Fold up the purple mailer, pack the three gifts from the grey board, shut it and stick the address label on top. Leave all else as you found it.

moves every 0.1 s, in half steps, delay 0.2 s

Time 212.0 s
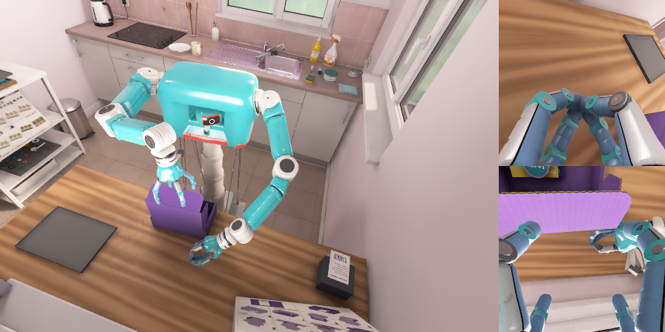C546 R458668376517596479554473420106t500441623i560500624m500560623r440500623e394638430 L471721343418550471450414491000t500505619i507500620m500497622r493500620e553671415

Li501500501r500500501
hold
Li499500499
Lt500494496i490500493m500512491r511500493
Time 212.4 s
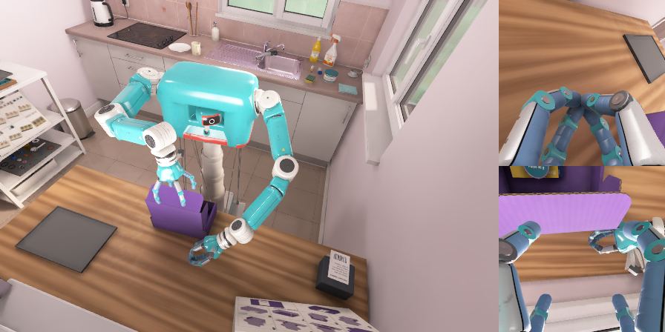C546 R458668377517596478554473420106t500441623i560500624m500560623r440500623e394638430 L471721343418550471450414491000t500508621i510500622m500496623r490500622e553671415

Lt500486490i478500483m500524480r522500482
Li480500485m500522482r520500484
Lt500494496i490500494m500512491r510500493
Lt500502501i501500501m500503499r501500501
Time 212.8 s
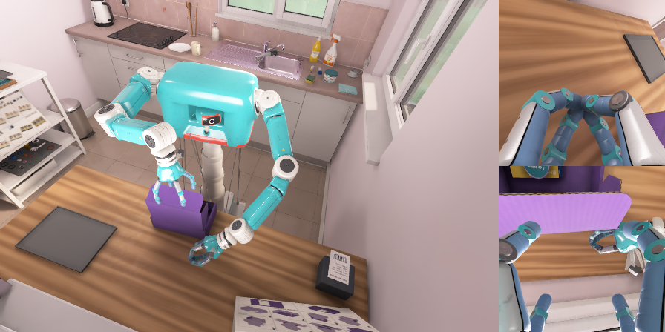C546 R458668376517596478554473420106t500441623i560500624m500560623r440500623e394638430 L471721343418550471450414491000t500506619i508500619m500497621r493500620e553670415

Lt500503501i502500501m500501499r500500501
Lt500502501
Li499500500
Lt500501501i506500502m500501500r495500502
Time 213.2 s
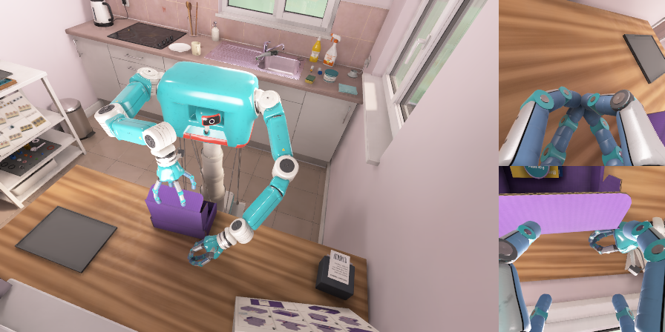C546 R458668376517596478554473420106t500441623i560500624m500560623r440500623e394638430 L471721343418550471450414491000t500508620i510500621m500496622r490500621e553670415

Lt500514506i518500507m500486505r484500506
Lt500535509i548500508m500467509r446500505
Lt500552504i573500491m500446506r427500491
Lt500547497i563500482m500447499r433500479
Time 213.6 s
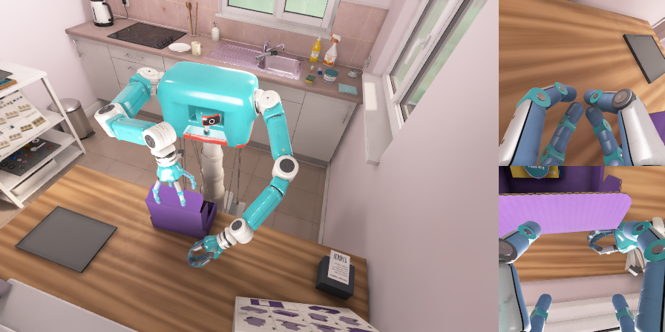C546 R458668376517596478554473420106t500441623i560500624m500560623r440500623e394638430 L471721343418550471450414491015t500517625i522500626m500489625r480500626e553671415

Lt500529494i541500479
Lt500514495i519500486m500481493r482500488
Lm500490495r492500494
Lt500503499
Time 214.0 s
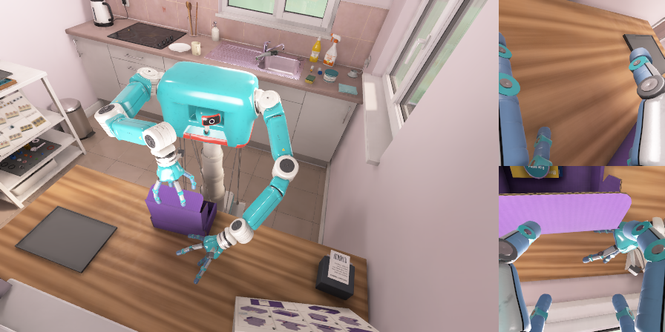C546 R458668376517596478554473420106t500441623i560500624m500560623r440500623e394638430 L471721343418550471450414491123t500570625i591500613m500434627r408500612e553671415

R500504500 L501500504t500492500m500503498r499500499
R500520494 L498504507t500487500m500510499
R500534492 L497508511t500488500m500510500
R500538497 L496508513t500491499m500510499r499500499
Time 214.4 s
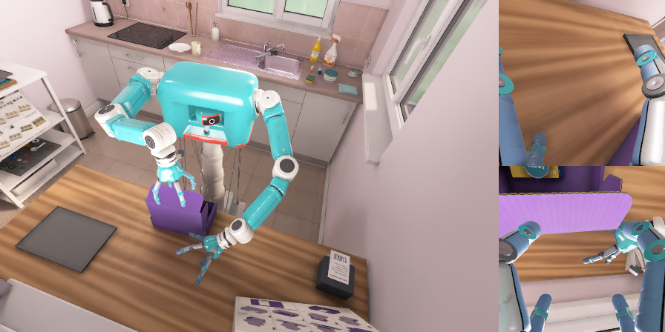C546 R458670376517596479554473420106t500441623i560500624m500560623r440500623e394639430 L471722344418550471450414491118t500565624i595500610m500434624r404500609e554671416

R500536506 L496508513t500494500m500510500r499500499
R504532518503500500500 L496508513t500495500m500511500
R505526528 L496508513t500495500i501500499m500512500r499500499
R508522534503500500500 L498506510t500494500m500511500
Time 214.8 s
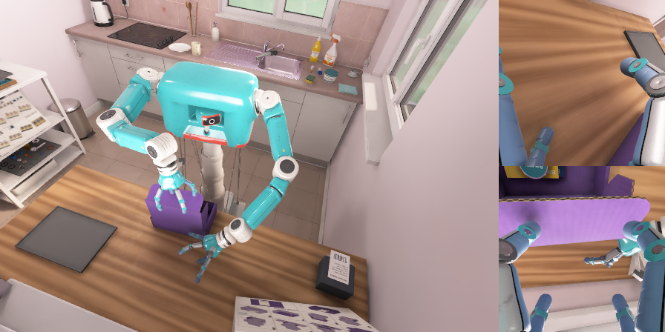C546 R458678376517596479554473420106t500441623i560500624m500560623r440500623e394643430 L470724346419550471450414491098t500556623i595500609m500445623r404500609e554672416

R507520535504500499500 L500506508t500493500m500511500r499500499
R507524535507500499500 L501506510t500492500m500512500
R508526534507500499500 L501506510t500492500m500512500
R507528533507500499500 L501506507t500493500m500512500
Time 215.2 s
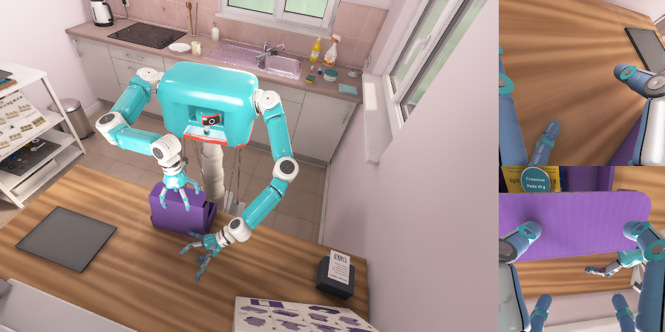C546 R459683383517597482553475419106t500441623i560500624m500560623r440500623e391648431 L469726348418550471450414491077t500548623i595500610m500458623r405500610e554673417

R505528531507500499500t500502500i499500500m500499500r501500500 L501506507t500489500m500513500
R505528531506500497500t500507500i493500501m500492501r508500501 L501506507t500488500m500511500
R505528531t500511500i486500501m500485501r515500501 L503504506t500488500m500506500
R504528530t500516500i478500500m500478500r522500500 L501500504t500488500m500504500
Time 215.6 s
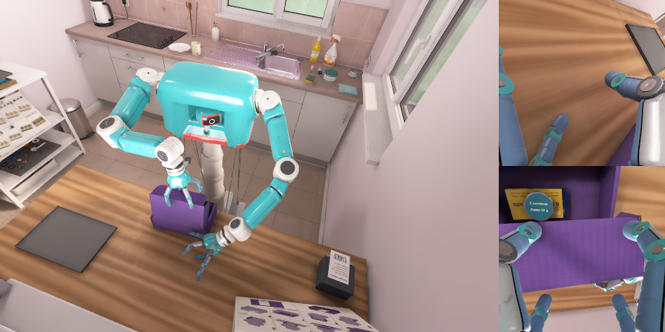C546 R461690390518598488553480418104t500442623i559500624m500559623r441500623e390653432 L470729349419550471450414491051t500537623i595500610m500472624r405500610e555675417

R502530531t500518500i478500499m500478499r526500499 L501500504t500497499m500507498r499500499
R502532531499500501500t500515499i482500497m500481497r523500497 Lt500498500m500502500
R502532528496500504500t500516498i492500498m500491498r518500498 L500500503t500497499m500503498
R501530524493500507500t500511499i498500499m500494499r512500499 L500500503t500490497i499500500m500510495r500500499
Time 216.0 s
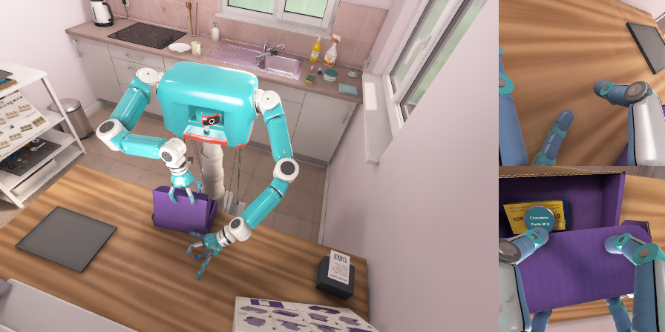C546 R462696396519597487553479418078t500449624i537500624m500540624r453500623e387658433 L470730350419550471450414491033t500526623i595500610m500480623r405500610e555675418

R501526518489502511500t500506499i498500499m500498499r508500499 Lt500497500i502500498m500498500r498500498
R501526516487502513500t500499500i503500500m500504500r501500500 L500498503t500498499i501500499m500504499r498500498
R500524514484500510500t500496500i507500500m500509501r495500501 Lt500502502m500494503r498500498
R497520511479500507500t500491501i510500501m500512502r491500501 L500498503i503500497r498500498
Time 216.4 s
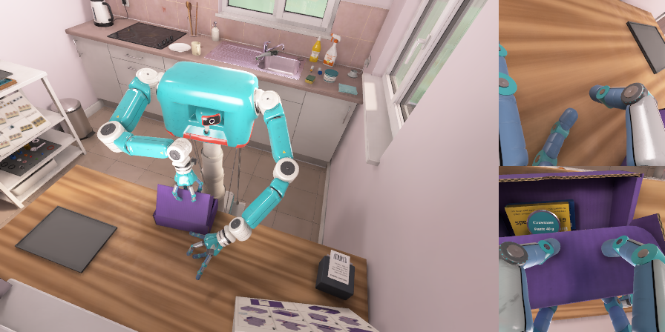C546 R462702401512597480554477419056t500463623i535500622m500533622r464500622e387661434 L470730350419550471450414491024t500520622i593500611m500483621r407500611e555676418

R496518507476502507500t500495501i506500501m500507501r494500501
R496516507473502507500r497500500 Lr498500498
R496516507473500507500t500503500i496500500m500496500r504500500 Li502500498r496500496
R494518506473500507500t500510499i485500498m500485498r515500498
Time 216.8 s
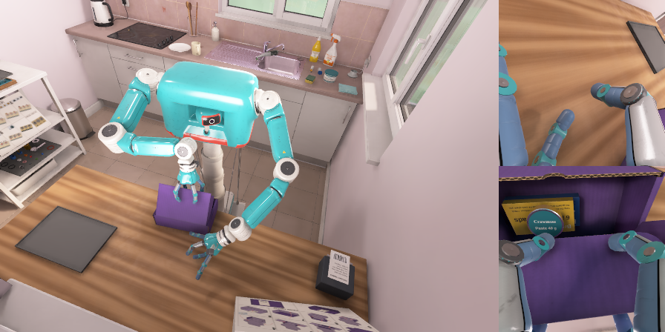C546 R462706402507593464555467424074t500456623i544500623m500543623r456500623e387662434 L470730350418550471450414491029t500522623i593500611m500479623r408500612e556676418

R494518506472500505500t500516497i477500495m500477495r524500495e499506501 Li502500498
R494518506472500505500t500516496i477500493m500477493r525500493 Li502500498
R497516506477500505500t500512497i480500494m500481494r522500494 Li502500498
R500520511i488500497m500489497r513500497 Li502500498
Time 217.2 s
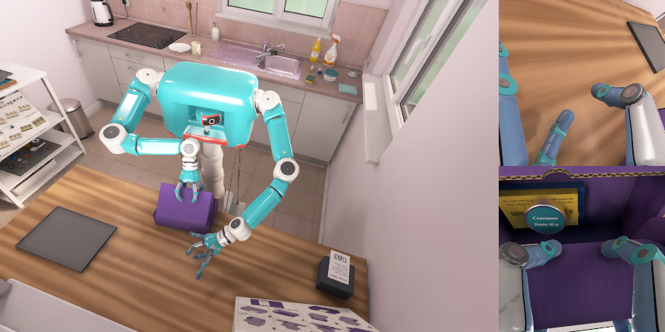C546 R460711403502583444558453433043t500470621i529500621m500527621r470500621e387664435 L470730350419550471450414491030t500522623i592500613m500479623r408500612e556676418

R498520513t500499501i497500500m500499501r503500501
R497512508t500495502i502500501m500504502r498500502
Rt500494502i504500501m500506502r495500502
R497500500501502499500t500495502i504500501m500507502r494500502
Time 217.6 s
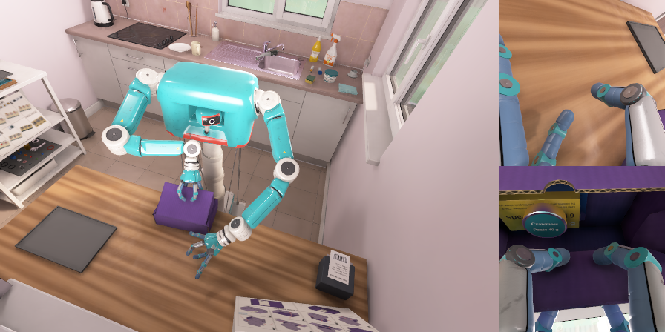C546 R461714405501580440558450436036t500473621i525500621m500522620r476500620e387667435 L470730350418550471450414491030t500522623i590500614m500479623r408500612e556676418

Rt500494501i510500502m500511502r489500502
R499500499t500495501i510500502r490500502
Ri508500502r492500502
Ri505500501m500504501
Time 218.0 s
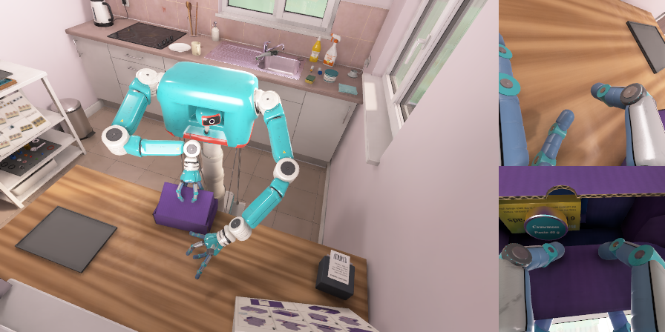C546 R460714405502580440558450435054t500465623i535500623m500532622r464500623e387667435 L470730350419550471450414491030t500522623i590500614m500479623r408500612e556676418

Ri499500500
hold
Ri497500499r501500500
R500498500503500500500t500496500i501500499m500504500r499500500 L501496504
